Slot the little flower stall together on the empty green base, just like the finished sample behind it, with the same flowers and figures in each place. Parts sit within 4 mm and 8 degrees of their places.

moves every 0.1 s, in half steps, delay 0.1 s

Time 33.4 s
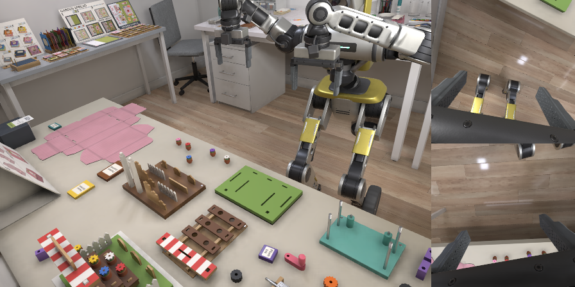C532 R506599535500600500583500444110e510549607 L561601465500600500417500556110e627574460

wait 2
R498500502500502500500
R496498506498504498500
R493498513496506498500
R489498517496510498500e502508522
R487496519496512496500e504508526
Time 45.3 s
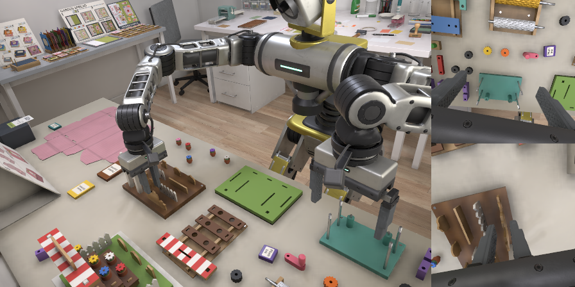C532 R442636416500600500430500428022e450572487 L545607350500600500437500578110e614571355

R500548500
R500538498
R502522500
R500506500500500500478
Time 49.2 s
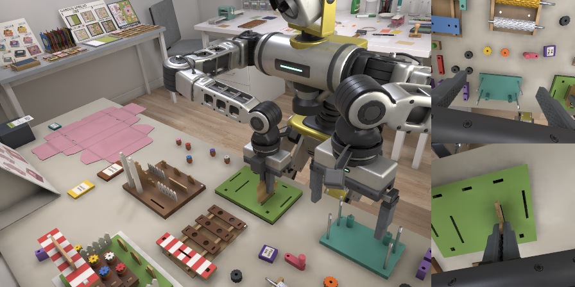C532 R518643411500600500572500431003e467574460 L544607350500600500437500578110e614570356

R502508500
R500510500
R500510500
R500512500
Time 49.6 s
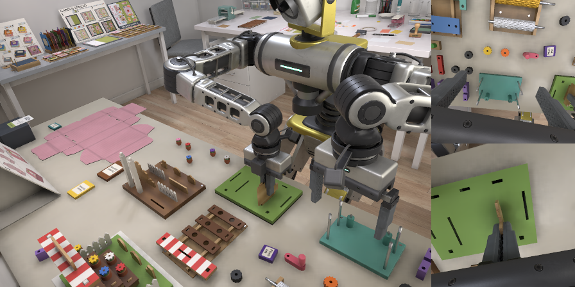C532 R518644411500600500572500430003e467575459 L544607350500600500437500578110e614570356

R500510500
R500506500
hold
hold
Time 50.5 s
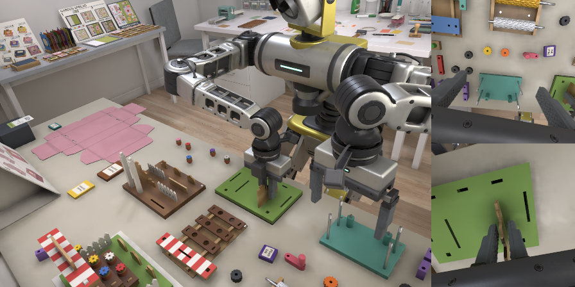C532 R518646411500600500572500430016e467576459 L544607350500600500437500578110e614570356

R500462500
R498434500
R496412502
R479408508
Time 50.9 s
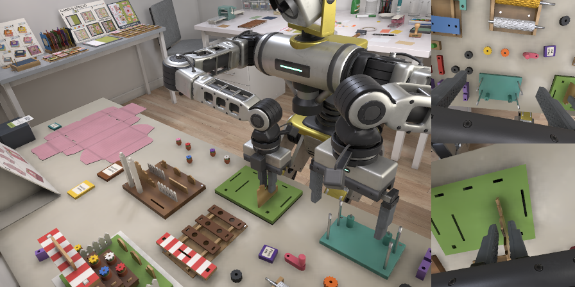C532 R518638411500600500572500430016e467572460 L544607350500600500437500578110e614570356

R453418518
R440442523500514500500
R442472523500540500500
R436494525502554500506
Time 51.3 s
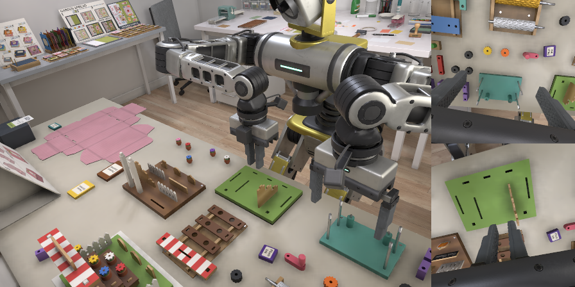C532 R510621414500600500569500428016e462564468 L544607350500600500437500578110e614570356

R416504531502554500500
R401508538500550500500
R397510540500550500500
R399508538500550500500e472502574
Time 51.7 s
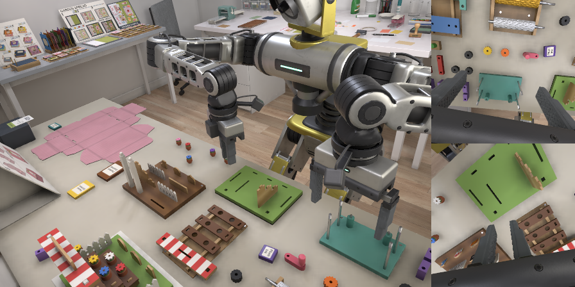C532 R492621421500600500536500407022e453564481 L544607350500600500437500578110e614570356

R399508538500548502500e478502572
R399508538500548502500e483504566
R399508538502550500500
R399508538500550500500
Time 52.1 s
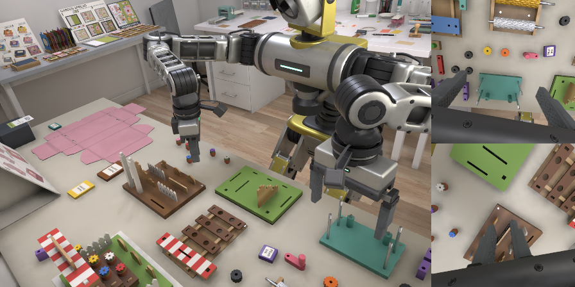C532 R470623429500600500499500400022e448565498 L544607350500600500437500578110e614570356

R399508538500548500500
R399508538500548502500
R399508538500548502500
R401508538500550500500
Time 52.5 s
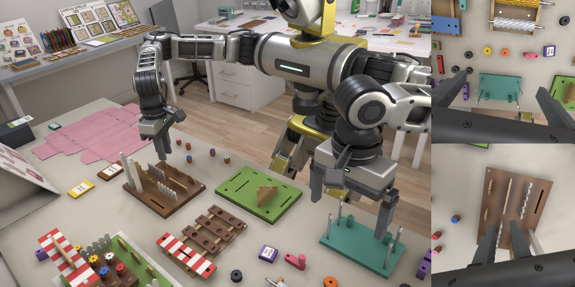C532 R448625437500600500462500407022e446567510 L544607350500600500437500578110e614570356

R403508538500552500500
R422516530502542502500
R455530518502520502500
R480530506e500504500
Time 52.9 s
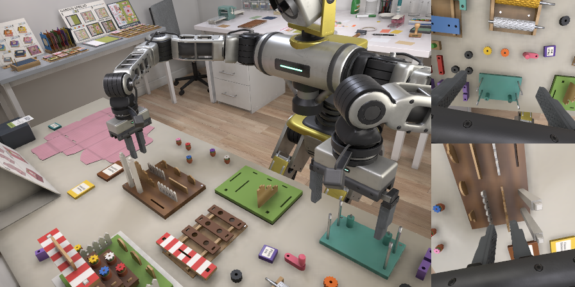C532 R428627445500600500432500427022e446570515 L544607350500600500437500578110e614570356

hold
hold
R502500500
hold
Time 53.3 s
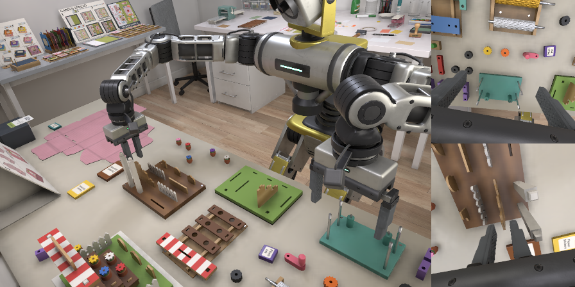C532 R425631446500600500431500428022e446570515 L545607350500600500437500578110e614570356

hold
R500518500
R500534500
R500534500
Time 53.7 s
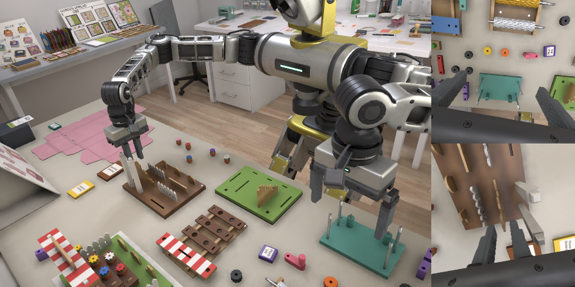C532 R425633446500600500431500428022e446571515 L545607350500600500437500578110e614570356

R500526500
R500516500
R500506500500500500478
hold
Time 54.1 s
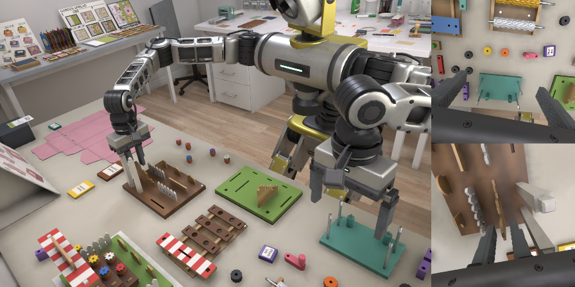C532 R425638446500600500431500428022e445573514 L544607350500600500437500578110e614570356

hold
hold
R500494500
R500474500
R504452498
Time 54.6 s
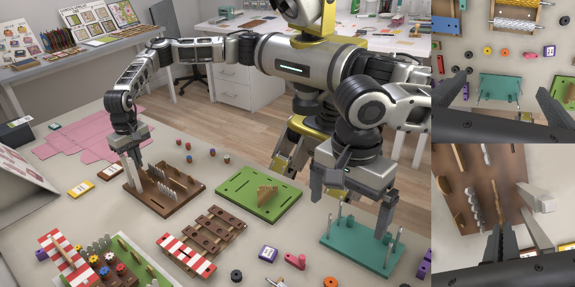C532 R425638446500600501431500428003e445573514 L544607350500600500437500578110e614570356

R523432492
R543428487500498500500
R551448482500484500500
R551474482500466500500
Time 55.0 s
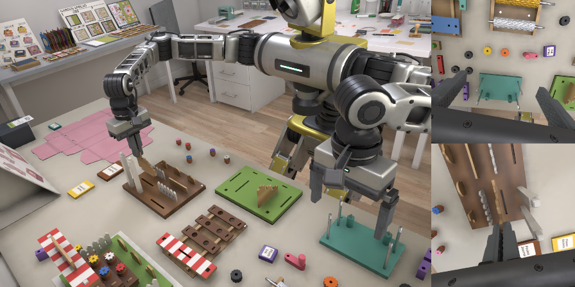C532 R430625444499600500431500428003e446568515 L544607350500600500437500578110e614570356

R557492480500448498500
R566498477500438498500
R582500472500436500500e502490474
R596500468500436500500
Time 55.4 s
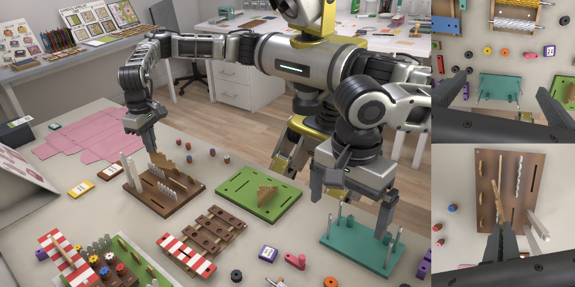C532 R443621440500600500461500408003e446567512 L544607350500600500437500578110e614570356

R604500464500434500500
R604500464500436500500
R602502464500436498500
R602500464500436498500
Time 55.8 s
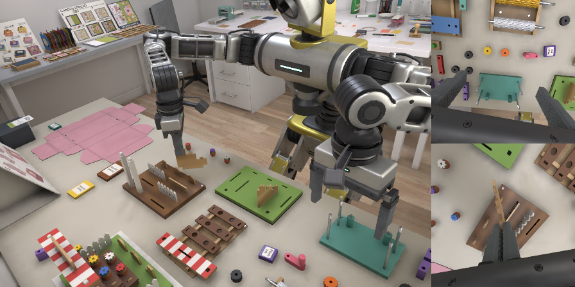C532 R464621432499600500509500400003e447565502 L544607350500600500437500578110e614570356

R604500466500436500500
R602502466500438500500
R586510471500444500500e523498436
R568518477500452498500
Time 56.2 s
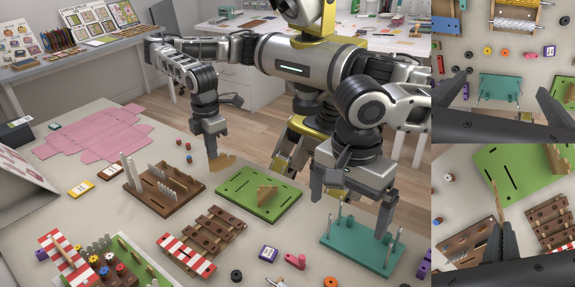C532 R487622425499600500554500416003e451565487 L545607350500600500437500578110e614570356

R543530485500472498500
R519540492
R506532498
R502518500
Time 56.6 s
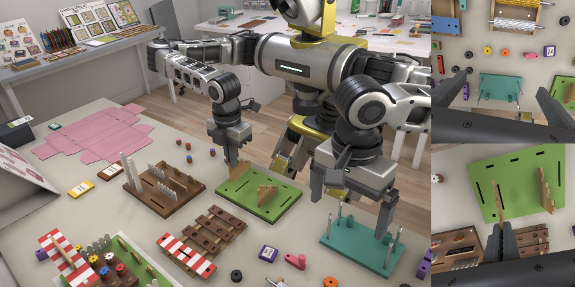C532 R497628421500600500572500430003e454567479 L544607350500600500437500578110e614570356

hold
R498502500
hold
hold
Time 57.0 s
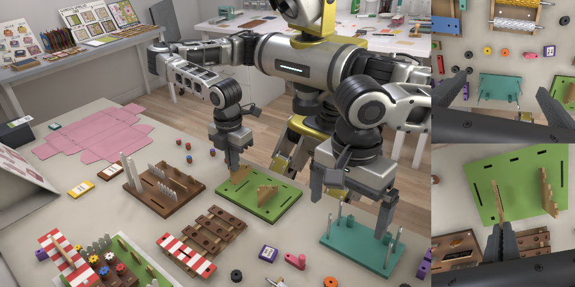C532 R497630421500600500572500430003e454569479 L544607350500600500437500578110e614570356

R500518502
R498536502
R500532500
R500516500
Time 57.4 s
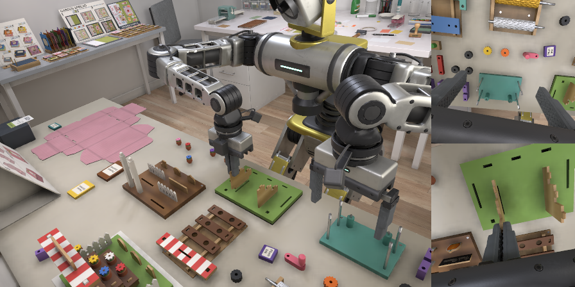C532 R497635422500600500572500430003e454571479 L544607350500600500437500578110e614570356

R500510500
R500510500
R500512500
R500510500
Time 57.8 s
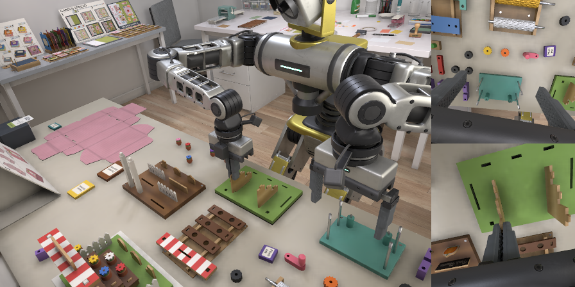C532 R497637421500600500572500430003e454572478 L544607350500600500437500578110e614570356

hold
hold
R500502500500500500515
R500502500500500500513
hold
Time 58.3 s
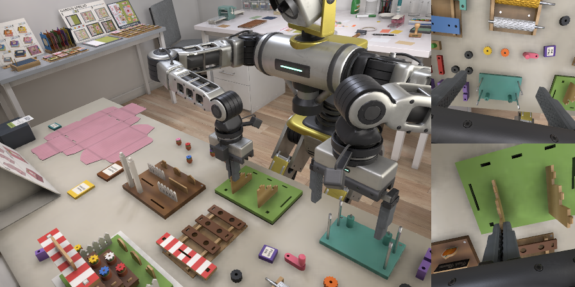C532 R497638421500600500572500430003e454573478 L545607350500600500437500578110e614570356

hold
R500496500
R498476500
R492452501
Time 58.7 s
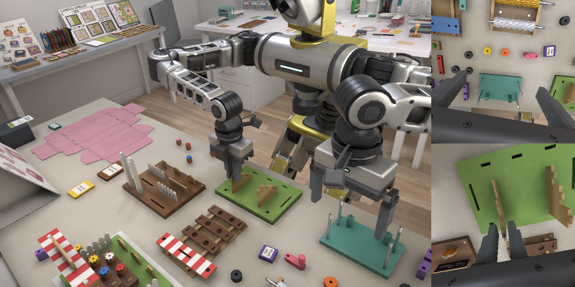C532 R497638422500600500572500430016e454573478 L544607350500600500437500578110e614570356

R472438500
R454438502500502500500
R454460504500518500500
R466484501500536500506
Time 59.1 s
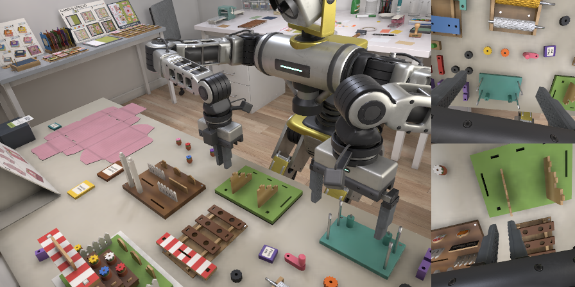C532 R490625422500600499570499429016e452567482 L544607350500600500437500578110e614570356

R472500500500552500500e497490512
R468504500500562500500
R454506502500566500500
R440510503500566500500
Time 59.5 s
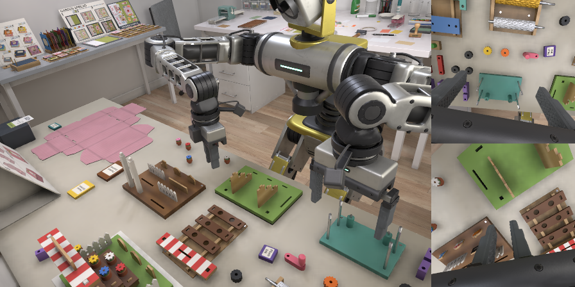C532 R483625422500600499536499407022e451565486 L545607350500600500437500578110e614570356

R432512503500566500500
R432512501500566500500
R430512501500564500500
R430512503500564500500
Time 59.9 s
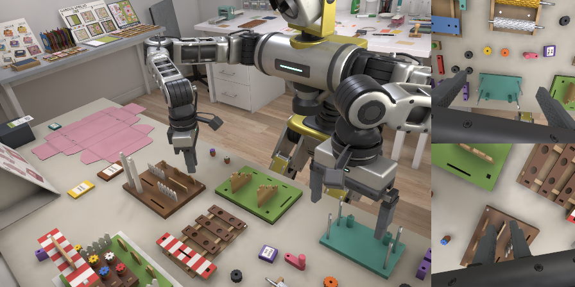C532 R469627422500600500486500401022e449567491 L544607350500600500437500578110e614570356

R436510503500566500500
R442512503500564500500
R448522502500554502500e498504504
R452532502500542502500e498508502
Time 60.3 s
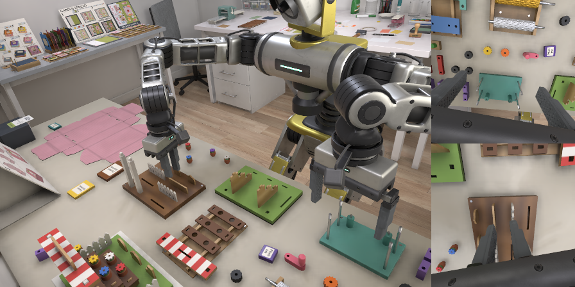C532 R455630423500600500442500419022e448569494 L545607350500600500437500578110e614570356

R468538500500522500500
R486542501500506500500
R498528500
R500508498
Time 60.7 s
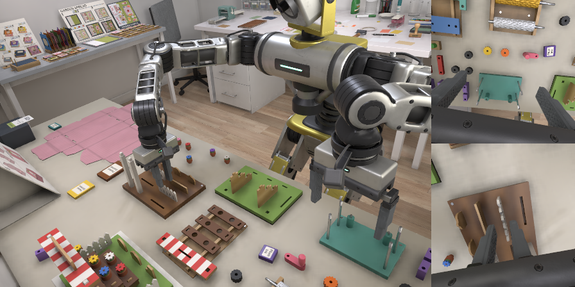C532 R449638423500600500430500428022e448572494 L544607350500600500437500578110e614570356

R500500500500500500500
hold
R500504500
R500520500
R500538500
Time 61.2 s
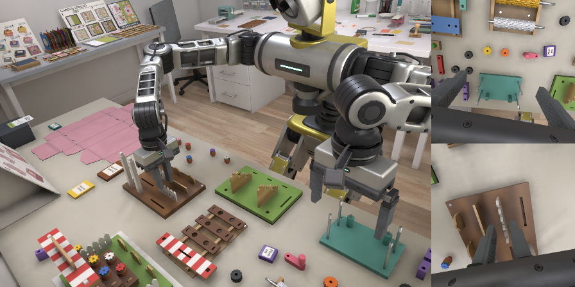C532 R449639423500600500430500428022e448573494 L545607350500600500437500578110e614570356

R500542500
R500534500
R500518500
R500506500500500500478
